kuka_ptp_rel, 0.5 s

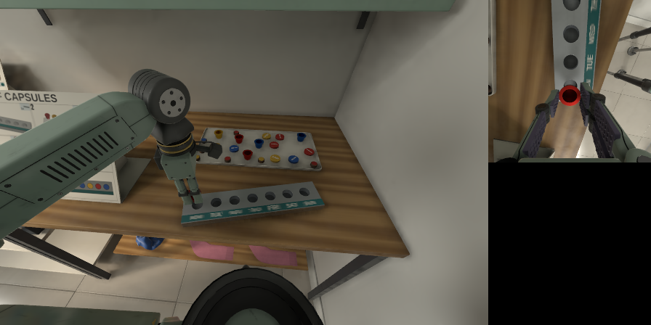R joints -102 106 61 130 59 100 41, 489 166 884, 0 0 -100, -97 -25 0, 34. Torso joints 514. Base. Head 6 45. Camera 237 9 1247, 71 8 -70, 11 -99 0

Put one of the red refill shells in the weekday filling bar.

PTP_REL {A1 -0.37, A2 -2.56, A3 4.07, A4 3.18, A5 4.26, A6 -2.27, A7 -0.20}
GRIP(0.0)
